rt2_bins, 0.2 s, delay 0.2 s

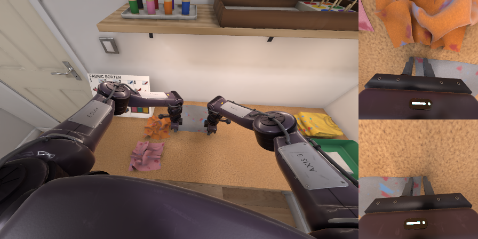R 580 -69 13, 1 0 -100, -98 -18 -1, 25. L 543 157 13, 1 0 -100, 98 18 1, 25. Base. Camera 125 20 730, 57 15 -81, 26 -97 0

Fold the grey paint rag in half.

0 128 128 128 128 127 128 209 129 128 128 127 129 128 210 128 128 128
